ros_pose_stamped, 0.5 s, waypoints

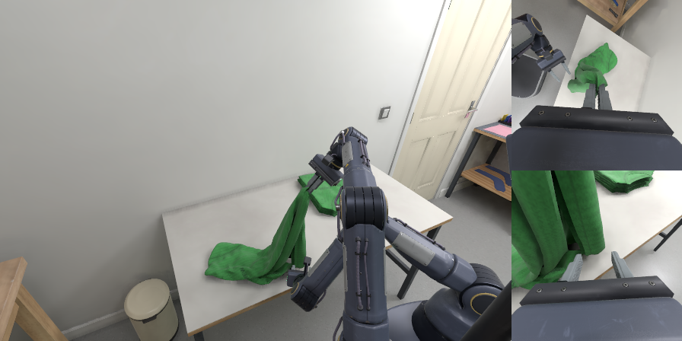R 458 95 105, 70 -46 -54, -55 -84 0, 55. L 523 62 449, 18 52 -83, 91 23 34, 5. Base. Camera -78 530 1016, 77 -34 -55, -41 -91 -1
right_pose: {position: {x: 0.4575, y: 0.0955, z: 0.1055}, orientation: {x: 0.841, y: -0.249, z: 0.460, w: 0.139}}
right_gripper: {position: 0.0547}
left_pose: {position: {x: 0.5231, y: 0.0621, z: 0.4495}, orientation: {x: -0.557, y: -0.779, z: -0.276, w: 0.084}}
left_gripper: {position: 0.0046}
base: {forward: 0.0000, left: 0.0000, turn_left: 0.000}

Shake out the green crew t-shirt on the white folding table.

right_pose: {position: {x: 0.4674, y: 0.1047, z: 0.1044}, orientation: {x: 0.825, y: -0.293, z: 0.456, w: 0.160}}
right_gripper: {position: 0.0549}
left_pose: {position: {x: 0.5231, y: 0.0620, z: 0.4496}, orientation: {x: -0.556, y: -0.779, z: -0.278, w: 0.084}}
left_gripper: {position: 0.0000}
